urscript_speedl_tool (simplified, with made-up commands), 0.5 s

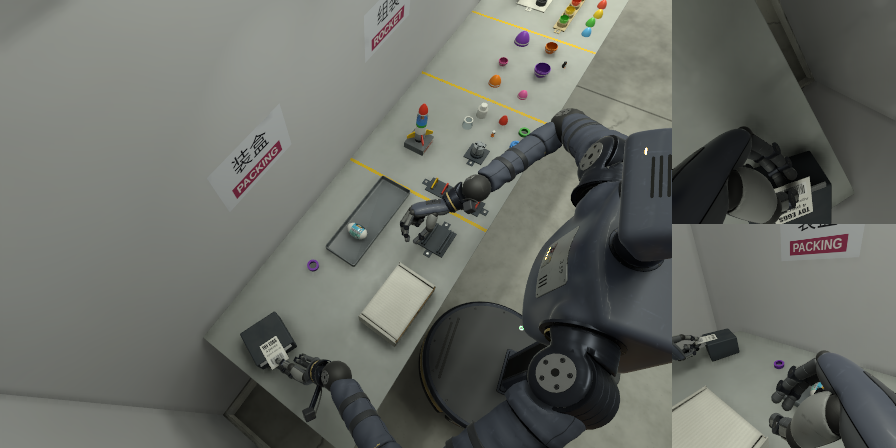R 124 1057 487, -36 74 -57, -92 -19 34, 9, tips 15 35 124, 23 59 125, 6 58 125, -9 40 66, -22 39 59. L -256 1155 164, -89 18 43, -12 -98 17, 7, tips 15 -36 124, 23 -58 125, 6 -57 125, -10 -40 66, -22 -39 59. Camera 2030, -8 89 46, 100 9 0

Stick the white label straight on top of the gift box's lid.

right: speedl(in_tool([0.000, 0.000, 0.000, 0.00, 0.00, 0.00]), a=5)
right: rq_move(232)
right: set_thumb([0.000, 0.000, 0.000])
right: set_index([0.000, 0.000, 0.000])
right: set_middle([0.000, 0.000, 0.000])
right: set_ring([0.000, 0.000, 0.000])
right: set_little([0.000, 0.000, 0.000])
left: speedl(in_tool([0.005, 0.010, -0.008, 0.00, 0.00, 0.00]), a=5)
left: rq_move(255)
left: set_thumb([0.000, -0.011, -0.001])
left: set_index([0.000, 0.010, 0.000])
left: set_middle([0.000, 0.008, 0.000])
left: set_ring([0.000, 0.000, 0.000])
left: set_little([0.000, 0.000, 0.000])
